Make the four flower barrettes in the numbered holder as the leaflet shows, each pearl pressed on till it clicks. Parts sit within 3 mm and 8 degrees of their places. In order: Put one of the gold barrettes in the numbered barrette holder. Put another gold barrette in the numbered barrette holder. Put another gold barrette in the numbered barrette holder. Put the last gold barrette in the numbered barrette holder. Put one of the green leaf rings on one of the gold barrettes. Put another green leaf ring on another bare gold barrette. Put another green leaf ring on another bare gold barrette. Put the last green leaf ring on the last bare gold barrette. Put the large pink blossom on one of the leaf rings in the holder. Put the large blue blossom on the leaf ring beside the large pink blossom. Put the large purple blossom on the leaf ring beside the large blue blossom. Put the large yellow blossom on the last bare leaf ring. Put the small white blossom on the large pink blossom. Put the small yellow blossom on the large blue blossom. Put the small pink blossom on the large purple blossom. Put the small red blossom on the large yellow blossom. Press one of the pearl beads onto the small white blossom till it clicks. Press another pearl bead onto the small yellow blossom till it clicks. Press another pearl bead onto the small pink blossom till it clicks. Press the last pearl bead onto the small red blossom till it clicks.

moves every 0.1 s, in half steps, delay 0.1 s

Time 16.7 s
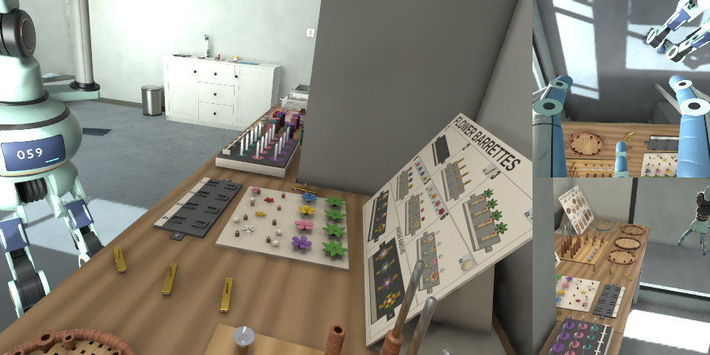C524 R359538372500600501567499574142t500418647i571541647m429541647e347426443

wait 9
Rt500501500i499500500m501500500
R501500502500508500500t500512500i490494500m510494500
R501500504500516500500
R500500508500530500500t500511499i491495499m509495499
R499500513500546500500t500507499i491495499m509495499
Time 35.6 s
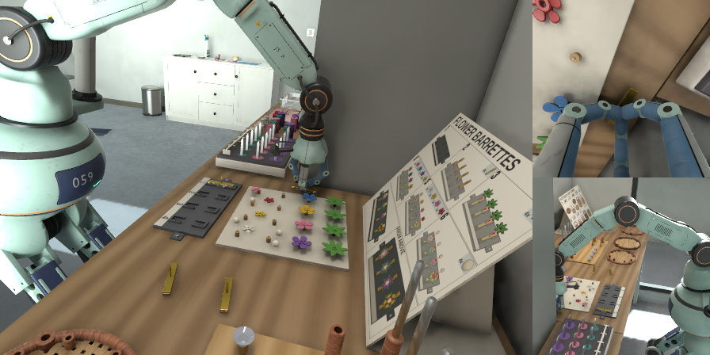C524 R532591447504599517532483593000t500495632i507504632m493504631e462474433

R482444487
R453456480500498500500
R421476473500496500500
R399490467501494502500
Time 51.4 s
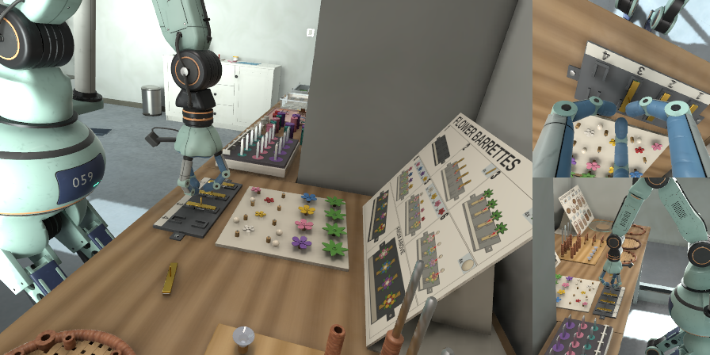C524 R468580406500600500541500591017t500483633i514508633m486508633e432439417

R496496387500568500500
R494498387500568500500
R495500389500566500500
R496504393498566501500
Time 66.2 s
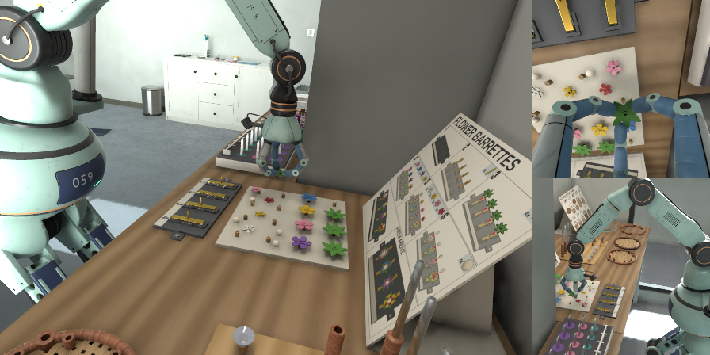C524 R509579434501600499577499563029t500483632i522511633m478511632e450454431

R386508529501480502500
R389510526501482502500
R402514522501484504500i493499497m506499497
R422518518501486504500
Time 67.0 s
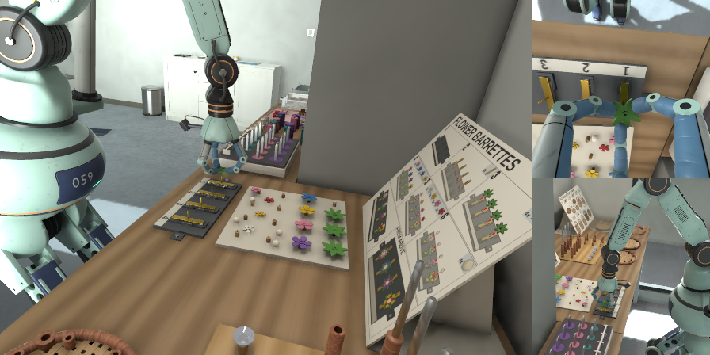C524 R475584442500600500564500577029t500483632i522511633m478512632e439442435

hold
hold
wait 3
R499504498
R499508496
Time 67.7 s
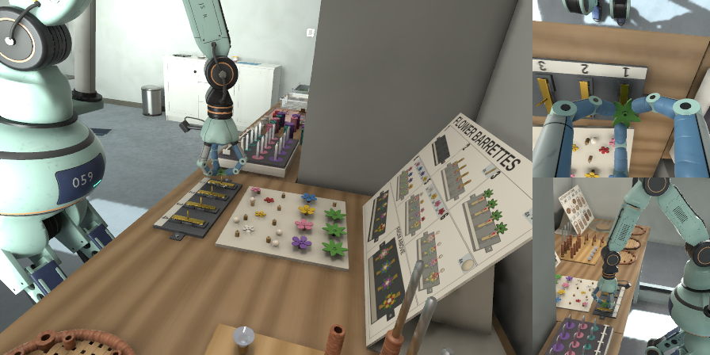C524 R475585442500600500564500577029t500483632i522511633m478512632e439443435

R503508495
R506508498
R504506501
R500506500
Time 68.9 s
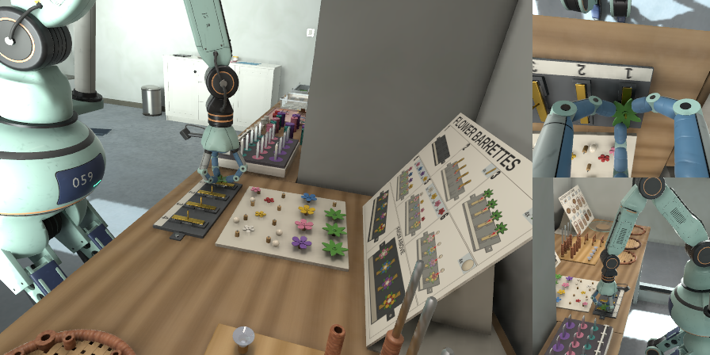C524 R475590441500600500564500577029t500483632i522511633m478512632e443446435

Rt500500501i494499497m505499498
Rt500500501i498500499m502500499
Rt500499500i501501500m499501500
Rt500497499i503502500m497502500
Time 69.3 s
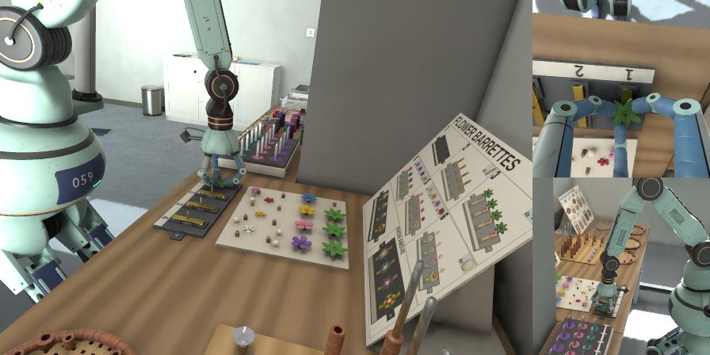C524 R475591441500600500564500577029t500483633i522511633m478512633e444447435

Rt500494500i505503500m495503500
Rt500487501i509506504m491506505
Rt500488501i504503500m495503501
Rm499502500
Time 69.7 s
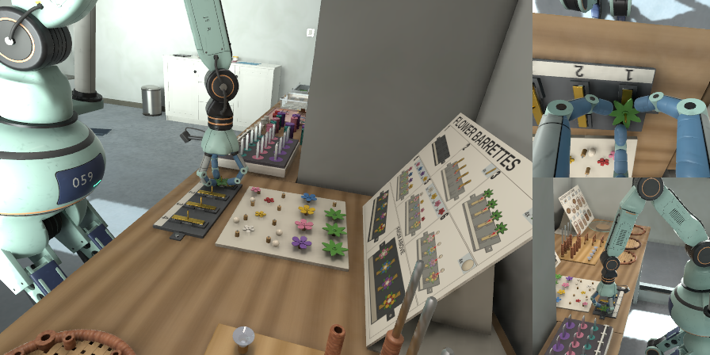C524 R475591441500600500564500577040t500477633i527514634m473515633e444447435

Rm501500498
hold
hold
hold
R500488500
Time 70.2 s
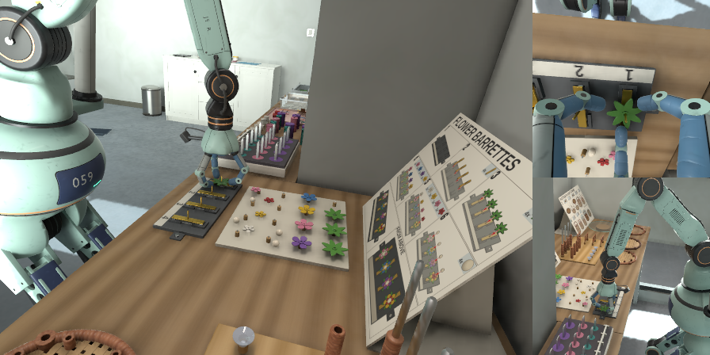C524 R475591441500600500564500577048t500468633i528516633m472516633e444447435

R500474500
R508454498500502500500
R522440491500504500500
R557450475500512500500
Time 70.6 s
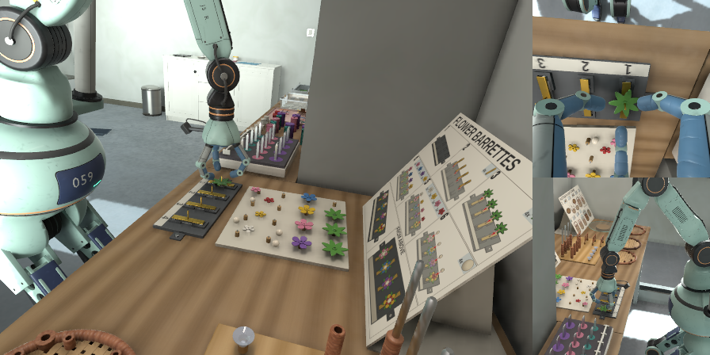C524 R476584441500600500565500576048t500468633i528516633m472516633e440444435

R588472460500520500500
R607486452500526500500
R609490454500526500500
R609494454498526501500
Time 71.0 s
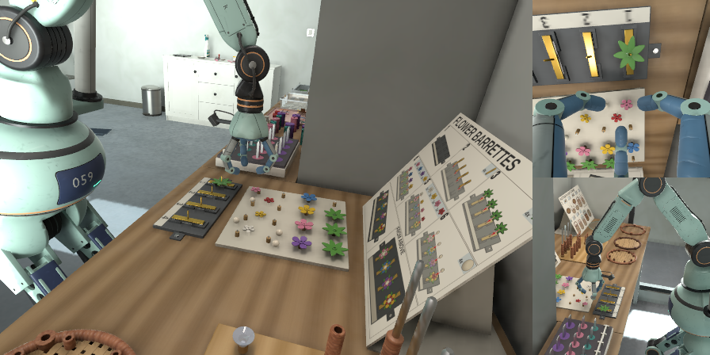C524 R496578432500600500576500565048t500468633i528516633m472516633e441445431

R608498454498526501500
R608500454499524498500
R607504452499524498500
R607508452499526498500
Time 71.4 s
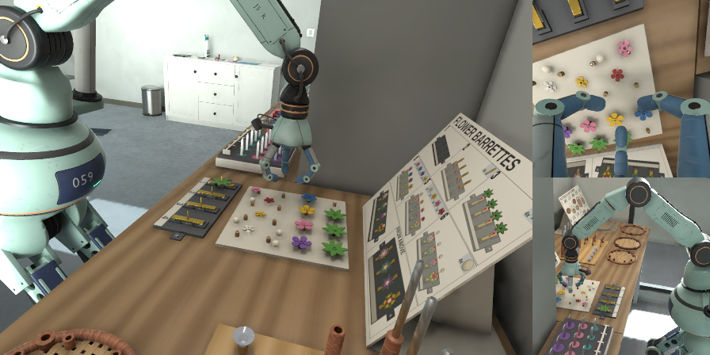C524 R519577422499600500587501550048t500468633i528516633m472516633e451457427

R604510455499526498500
R591514461499522496500
R574520468499518496500
R548522480499510498500
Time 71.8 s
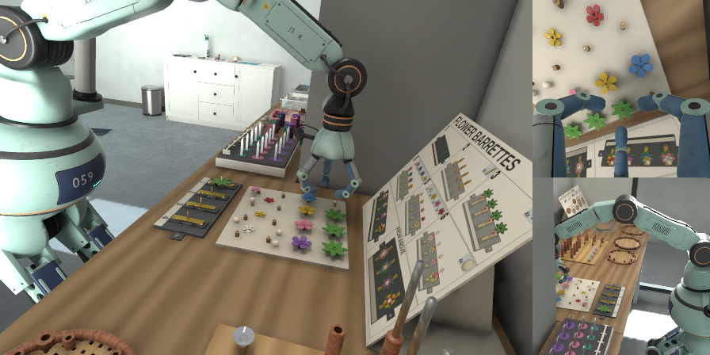C524 R540580413499600500594501534048t500468633i528516633m472516633e462476423

R526522490499504498500
R512514497
R504508499
hold
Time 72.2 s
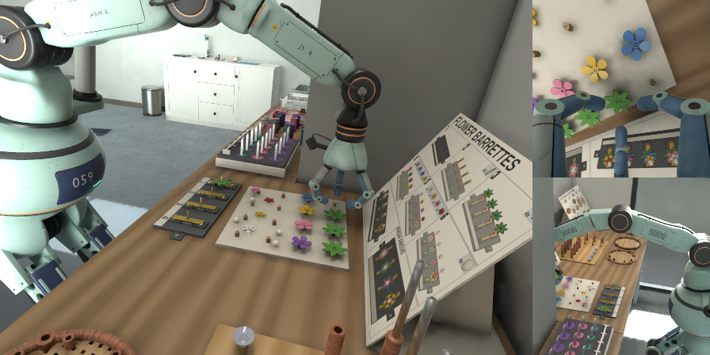C524 R545584411500600500595500531048t500468633i528516633m472516633e466487421

hold
hold
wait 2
R500508500500502500500
R500516500500506500500
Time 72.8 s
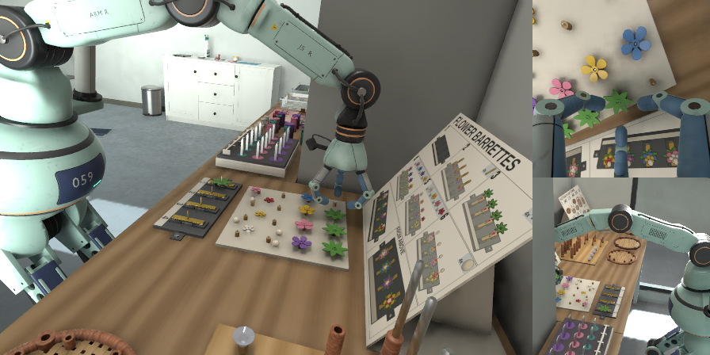C524 R545584411500600500595500531048t500468633i528516633m472516633e466487421

R500524500
R500528500500504500500
R500528500
R500520500
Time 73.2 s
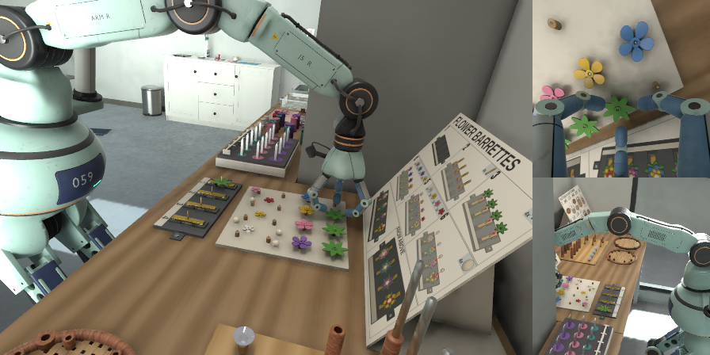C524 R545589411500600500596500527048t500468633i528516633m472516633e466490421

R498512501
hold
hold
hold
Rt500504500i495498500m504498500
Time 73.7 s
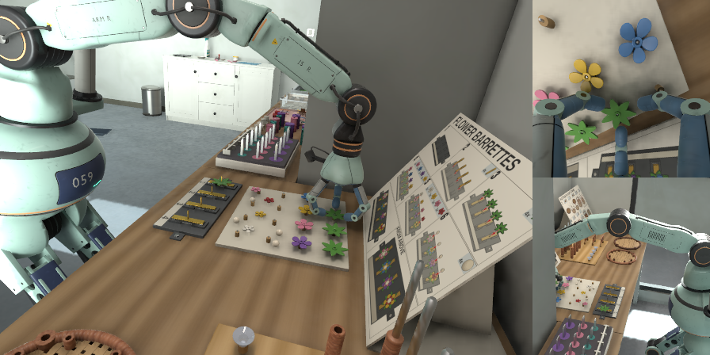C524 R545592411500600500596500527048t500468633i528516633m472516633e467492421

hold
Rm505497500
Rt500504500i495497500m505497500
Rt500507500i496497500m505497500
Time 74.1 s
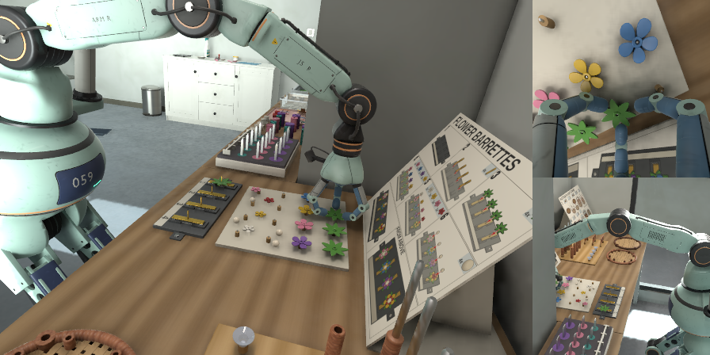C524 R545592411500600500596500527039t500472633i524514633m477514633e467492421

Ri495497500m505497500
Rt500500499i495497500m501499499
Ri495497500
Ri495497500
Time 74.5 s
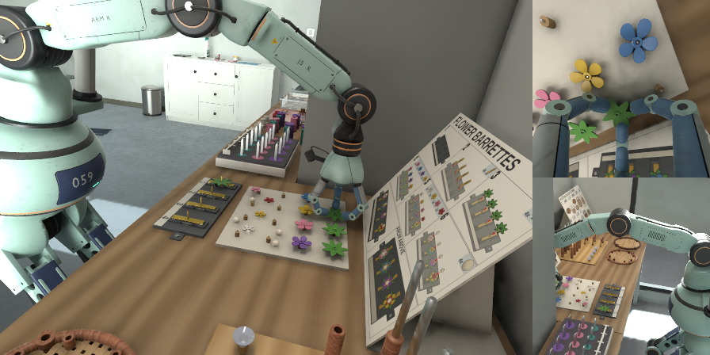C524 R545591411500600500596500527032t500474634i518510633m478514634e467492421

Ri495497499
Ri495497500
Rt500502500i498499499m502498499
Rt500505498i496498496m506496496
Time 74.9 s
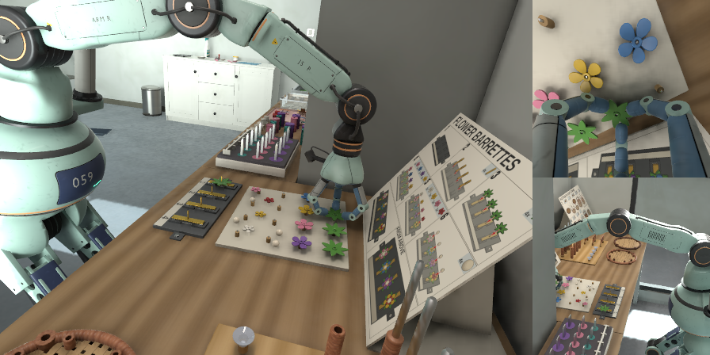C524 R545592411500600500596500527030t500473633i514508633m478513633e467492421

Rt500508497i493496494m510494495
Rt500508496i492495494m511494494
Rt500506497i495497497m508494496
Rt500504498i497499499m505495497
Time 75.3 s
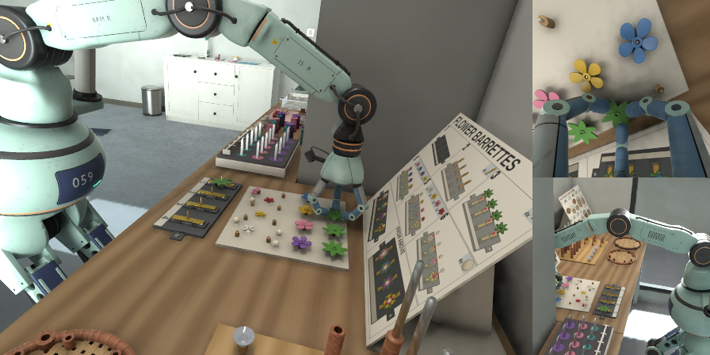C524 R545592411500600500596500527028t500475633i514507632m479514633e467492421

hold
hold
R500488500
R500474500
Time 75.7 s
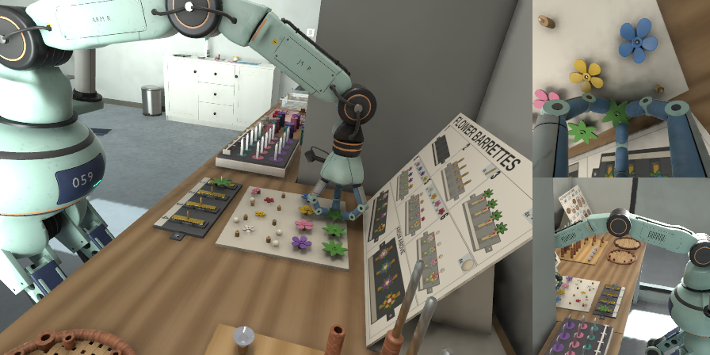C524 R545591411500600500596500527028t500475633i514508632m479513633e467492421

R490458503500498500500
R477448507500494500500
R448456513500482500500
R416472518500468500500
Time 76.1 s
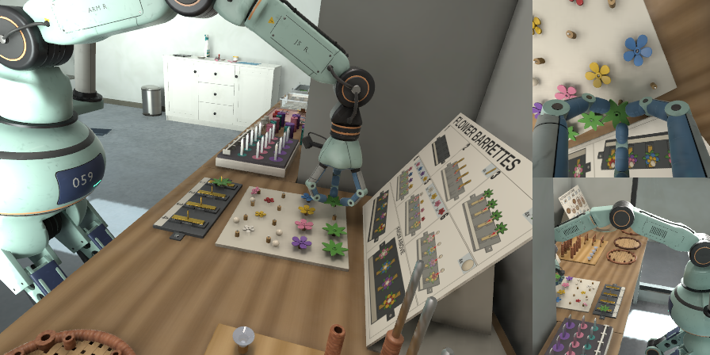C524 R541582412501600500595500531028t500475633i514508632m479513633e464483422

R397482524501462502500
R387488527501460502500
R385494527501460502500
R383496526499460502500
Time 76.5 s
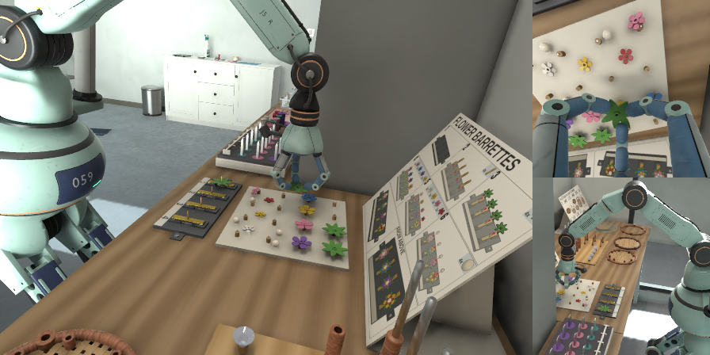C524 R519579417501600500583499556028t500475633i514508632m479513633e454461423

R383500526499458502500
R383504526501458502500
R383508528501458502500
R385512527499458502500
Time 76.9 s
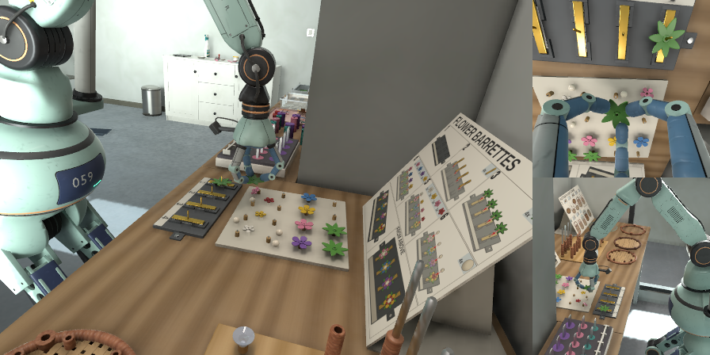C524 R493579423501600500561499579028t500475633i514508632m479513633e443447426

R400516523499462502500
R420518519501470504500
R447520511501482504500t500505497i497500499m505494497
R473520506
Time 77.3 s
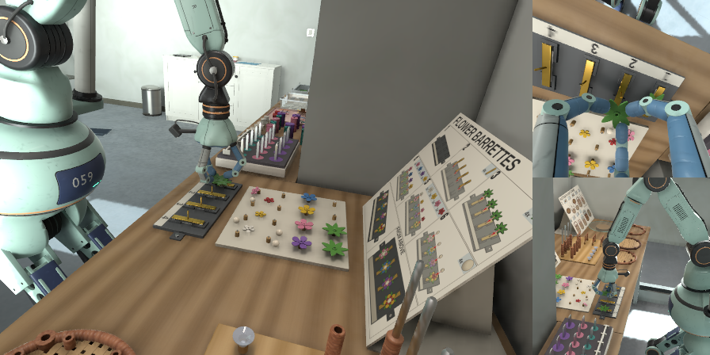C524 R473582427500600500539500592028t500475633i514508632m479513633e436441428

R488514503
R496508501
R500504500
hold
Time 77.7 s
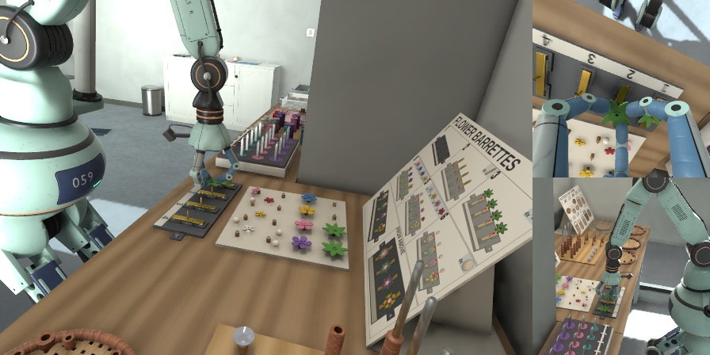C524 R471585428500600500538500593028t500475633i513508632m479513633e437442428

hold
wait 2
R500504500
R498508501i498500500
R501508502
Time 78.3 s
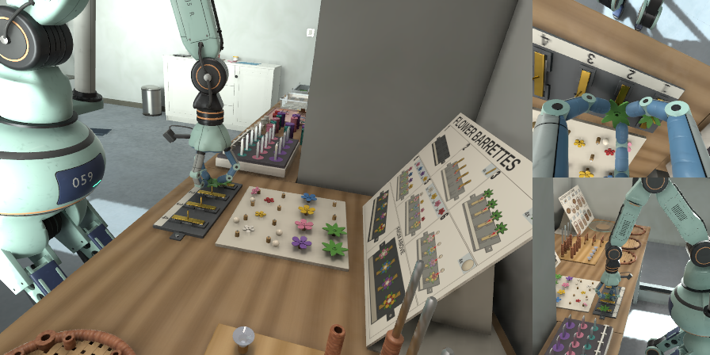C524 R471586428500600500538500593028t500475633i513508632m479513633e438442428

R504508501
R504508501
R500506500
hold
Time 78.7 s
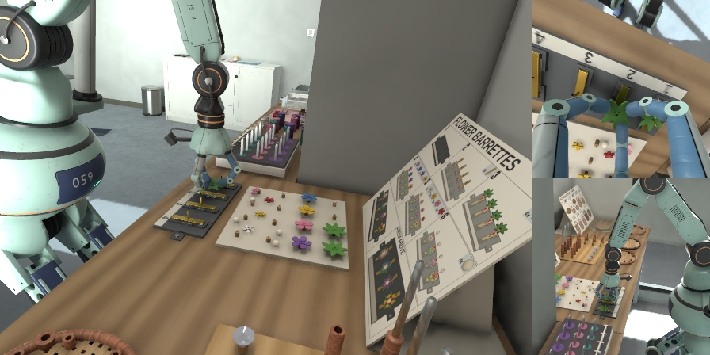C524 R471587428500600500538500593028t500475633i513508633m479513633e439443428

R500502500
hold
R500500500
hold
hold
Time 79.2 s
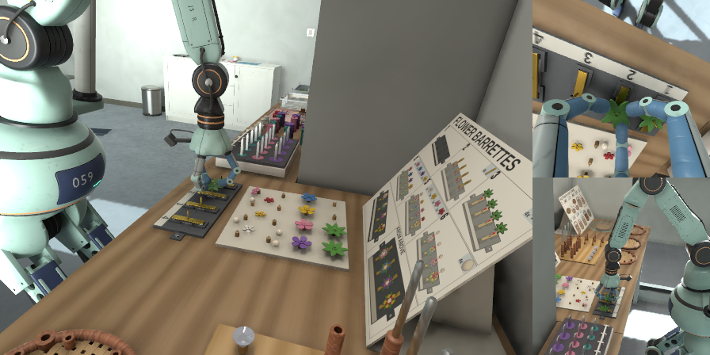C524 R471588428500600500538500593028t500475633i513508633m479513633e440444428

R500508500500502500500
R500516500
R500518500500502500500
R500516500
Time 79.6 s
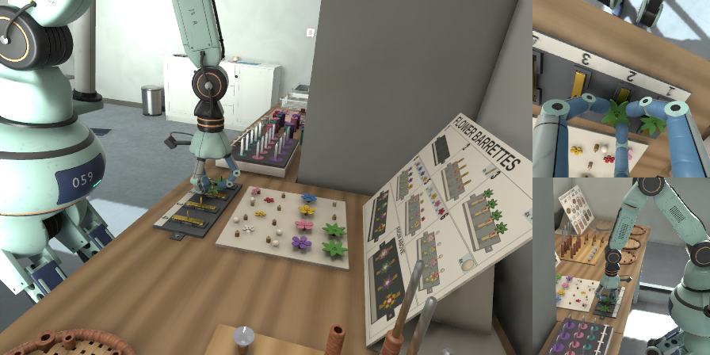C524 R471590428500600500539500592028t500475633i513508633m479513633e441445428

hold
Rt500503498i499500499m504495497
Rt500501499i499500500m501498499
Rt500499500i501501500m499501500
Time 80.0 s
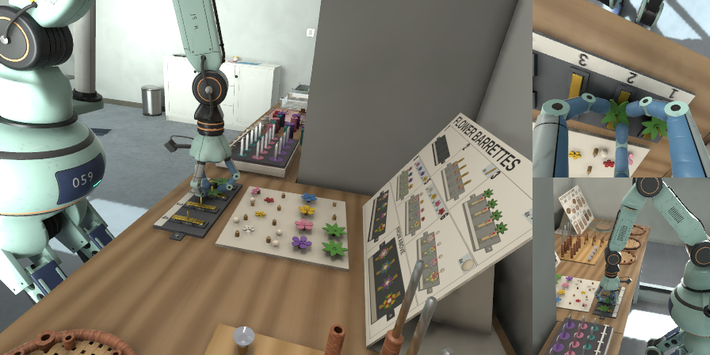C524 R471591428500600500539500592028t500475633i513508633m479513633e442446428

Rt500497500i503502500m497502500
Rt500494500i505503500m495503500
Rt500490503i515509500m490505504
Rt500495500i513507500m495502500
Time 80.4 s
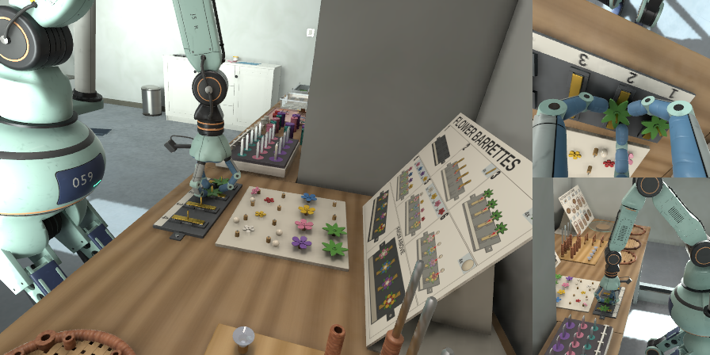C524 R471591428500600500539500592036t500471633i517510633m475515633e442446428

Rm498500499
Rt500501499
Rt500501500i501500500
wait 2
R500490500
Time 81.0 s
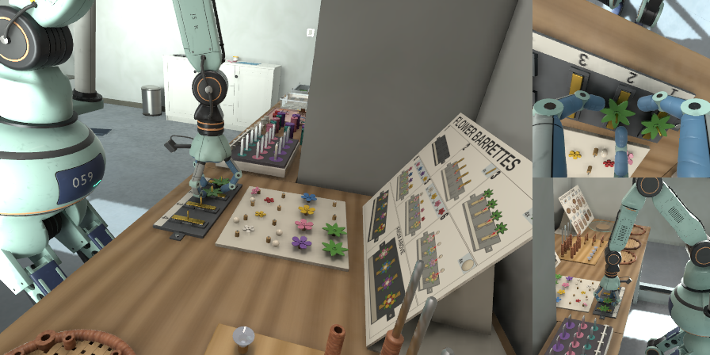C524 R471591428500600500539500592049t500467633i528516633m472516633e442446428

R502474499
R509452495500502500500
R521438488500508500500
R554452472500518500500
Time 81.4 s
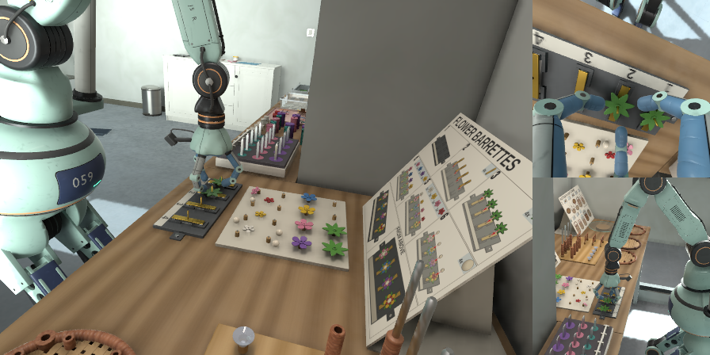C524 R472586428500600500540500592049t500467633i528516633m472516633e438442428

R587472456500528500500
R603486445500534500500
R607490444500536500500
R605494445500534500500
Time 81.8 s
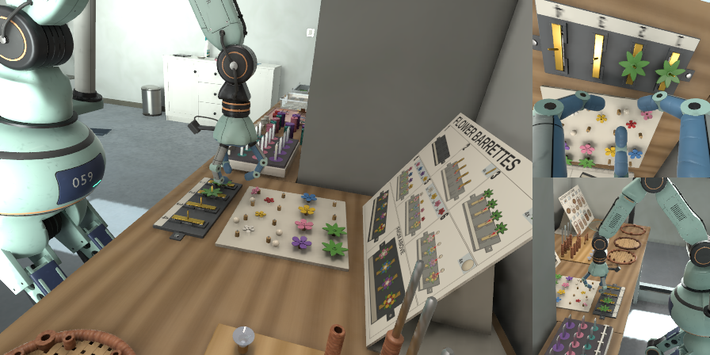C524 R488578419500600500557500582049t500467633i528516633m472516633e439443424

R605498445499534498500
R605502447499534498500
R605504447499534498500
R605506447499534498500
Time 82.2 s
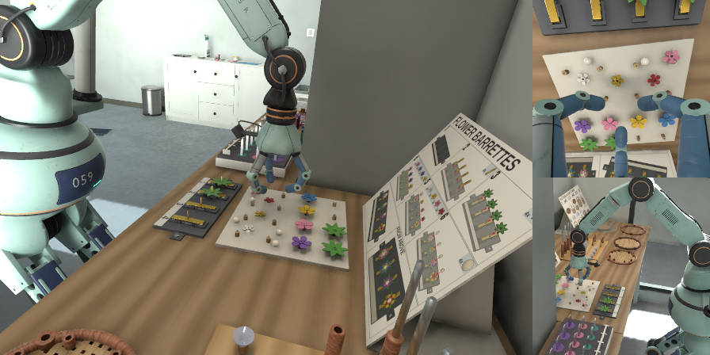C524 R511577407499600500576500565049t500467633i528516633m472516633e449455419

R603510445499536498500
R590516453499532498500
R573520464499526498500
R547522476
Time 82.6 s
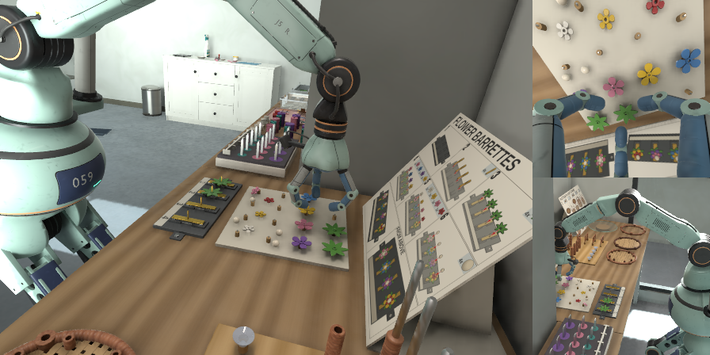C524 R533579396499600501590501544049t500467633i528516633m472516633e459475414

R525520486499504496500
R511514495
hold
hold
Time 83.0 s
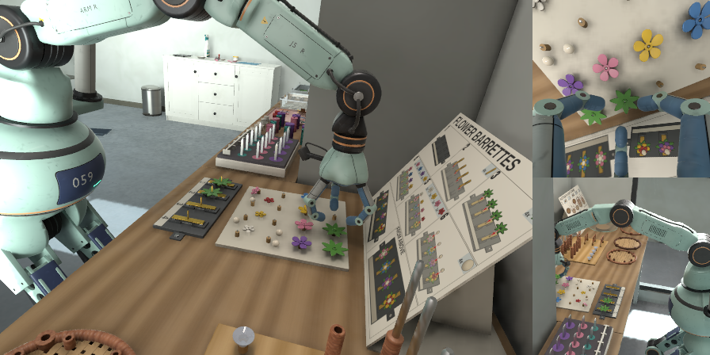C524 R540583393500600500593500538049t500467633i528516633m472516633e463485412

hold
R500502500
hold
R500500500
